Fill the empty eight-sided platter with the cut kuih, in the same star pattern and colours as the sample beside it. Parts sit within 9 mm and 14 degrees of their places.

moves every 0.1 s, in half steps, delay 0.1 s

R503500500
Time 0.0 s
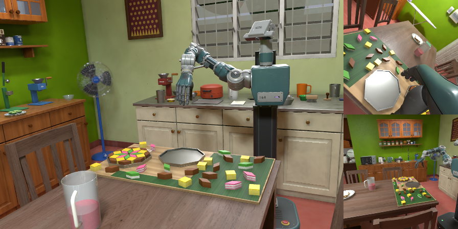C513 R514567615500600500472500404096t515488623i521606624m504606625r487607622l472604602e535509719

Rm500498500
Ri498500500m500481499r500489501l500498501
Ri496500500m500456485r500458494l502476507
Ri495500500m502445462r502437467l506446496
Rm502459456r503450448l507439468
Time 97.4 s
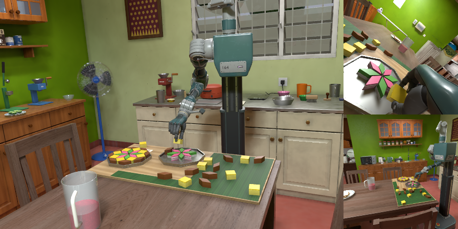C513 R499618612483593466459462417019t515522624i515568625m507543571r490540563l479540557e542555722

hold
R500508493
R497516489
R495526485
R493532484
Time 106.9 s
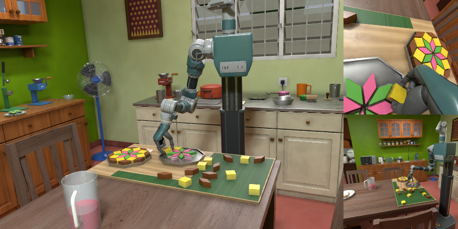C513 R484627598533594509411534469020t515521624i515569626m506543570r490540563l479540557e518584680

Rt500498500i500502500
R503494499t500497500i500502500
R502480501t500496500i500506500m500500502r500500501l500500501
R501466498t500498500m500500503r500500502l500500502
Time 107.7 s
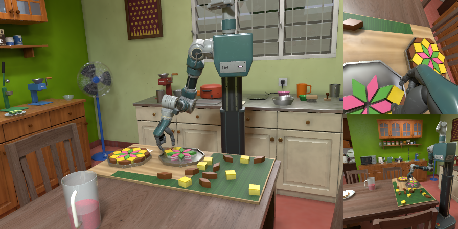C513 R486620594529595510413531463028t515517624i516577626m506543574r490540566l478539559e515584678

R540498417496476510500
R546500404496476510500
R551500395495476508500
R553500396495476508500
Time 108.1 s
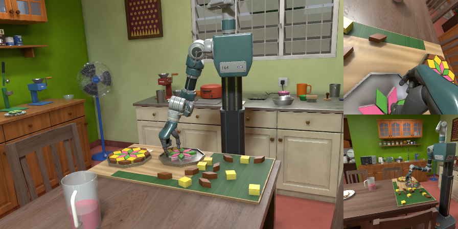C513 R493620579522597512417525450028t515517624i516577626m506543574r490540566l479539559e513586668

R553498396495476508500
R550498397495476508500
R550498397492478509500
R552500398492476509500e504494422
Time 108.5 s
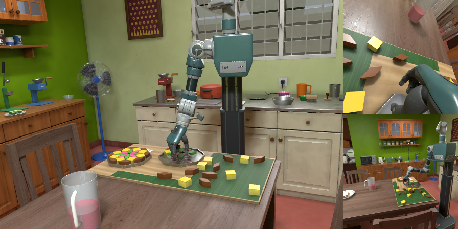C513 R503620557514598512426519436028t515517624i516577626m506543574r490540566l479539559e514588651

R553498396492476509500e485486422
R550498397491476506500e480480419
R550498397491478506500e475474419
R553500401491476506500e485472418
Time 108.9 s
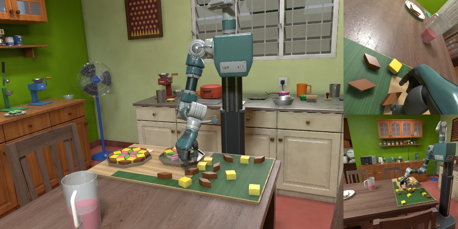C513 R512620537507599509436511424028t515517624i516577626m506543574r490540566l479539559e513585635

R551504404491476506500e484466419
R549510410490476505500e486464428
R536514431490476505500e480468445
R524514454490478505500e487480468
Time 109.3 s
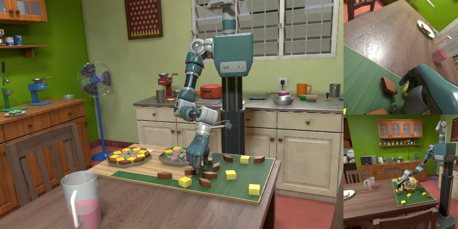C513 R522622516500600503451503413028t515517624i516577626m506543574r490540566l479539559e509577616

R513510480493486503500e493492489
hold
R503500502
hold
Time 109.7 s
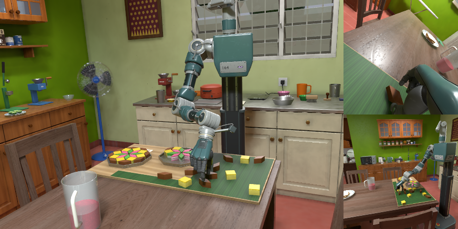C513 R523623513498600501457500410028t515517624i516577626m506543574r490540566l479539559e508576615

hold
R499514502t500505500i499495500
R497528501
R499532502i500495500
R502524501498502499500t500503500i500494500
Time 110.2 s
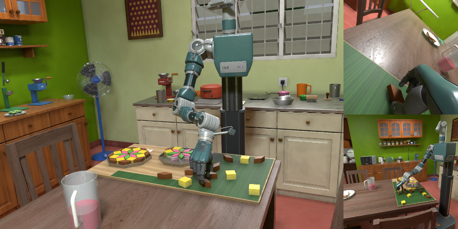C513 R522627513499600501457500410022t515521624i515573626m506543574r490540566l479539559e508577615

R502514501t500503500i500494500
Rt500503500i500494500
Rt500504500i500494500
Rt500504500i501494500
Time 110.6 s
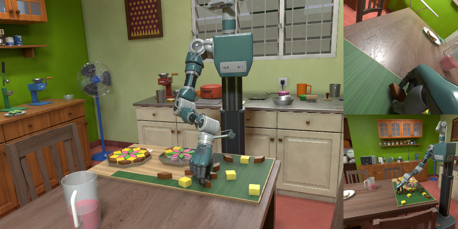C513 R522630513499600500456500410014t515525624i515565626m506543574r490540566l479539559e509577615

Rt500504500i501494500
Rt500501500i500497499
R502498501m500500499r500500499l500500499
R502494501m500500498r500500498
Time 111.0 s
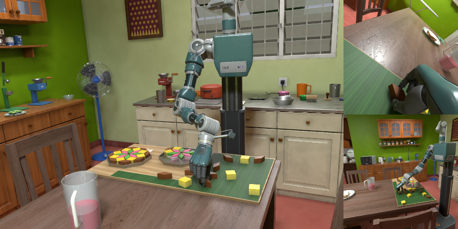C513 R522630513499600500456500410013t515525625i515563626m506543574r490540566l479539559e509577615

R502488501l500500498
R501478503500498500500
R500468512500494500500
R498458522502490501500
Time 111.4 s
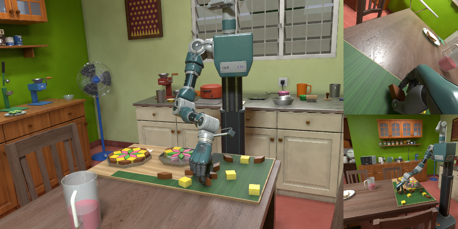C513 R522626513499600500457500410013t515525625i515563625m506543572r490540564l479539557e508577616

R494456543503484499500
R490458565503480499500
R485470588503478499500
R483482603503478499500e432494585
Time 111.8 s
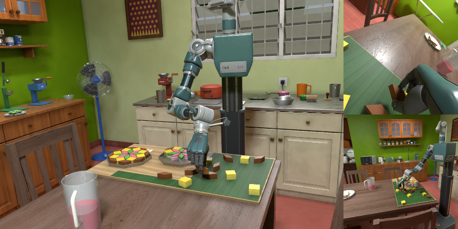C513 R521619522499600501467501406013t515525625i515563625m506543572r490540564l479539557e502577622

R480492610503480499500e430488593
R482498611503480499500t500503499m500500499r500501499
R483500610506478499500t500504499i500498500
R483498610504478500500
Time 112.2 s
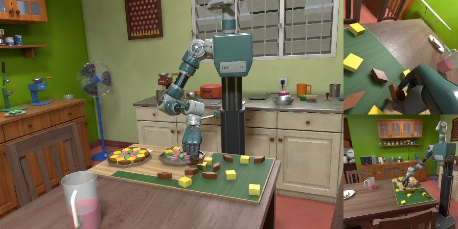C513 R516618547500600503483503402012t515526624i515563626m506543572r490541563l479539557e486574645

R483498610504478500500
R483500610503480499500t500502500
R481500609503480499500
R483500610504478500500
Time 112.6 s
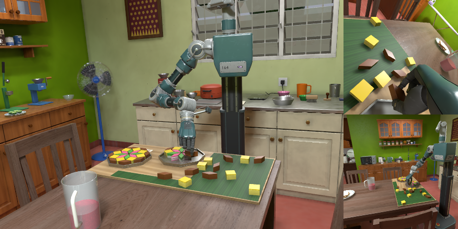C513 R513618566499600505495505400012t515526624i515563626m507543571r490541563l479539557e477567659

R483500610504478500500e437400574
R483500610504478500500
R480500610504480500500
R483500610504480500500
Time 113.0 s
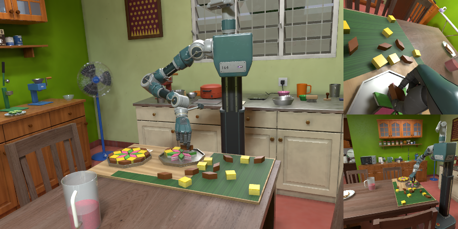C513 R508618591498600508512508401012t515526624i515563626m507543571r490541563l479539557e463543678

R484502605503480499500
R486504598503478499500
R491508575504478500500
R496512552504480500500
